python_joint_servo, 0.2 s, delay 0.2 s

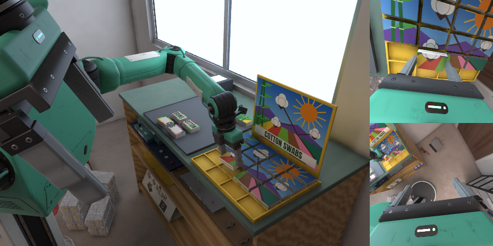R joints -1 122 46 114 -47 87 -151, 408 -298 520, 35 19 -92, 30 -95 -8, 110. L joints 81 57 -92 114 -106 78 -81, 551 276 67, 16 0 -99, 63 -77 11, 74. Torso joints 613. Base. Camera 537 -505 673, -15 84 -51, 99 15 -5
right.servo_j([-0.016, 2.132, 0.795, 1.990, -0.818, 1.513, -2.633])
right.gripper.move(0.110)
left.servo_j([1.421, 1.001, -1.604, 1.996, -1.853, 1.369, -1.417])
left.gripper.move(0.074)
torso.move(0.613)
base.move(0.000, 0.000, 0.000)

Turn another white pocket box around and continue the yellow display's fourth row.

left.servo_j([1.396, 0.990, -1.618, 1.982, -1.876, 1.357, -1.412])
left.gripper.move(0.072)
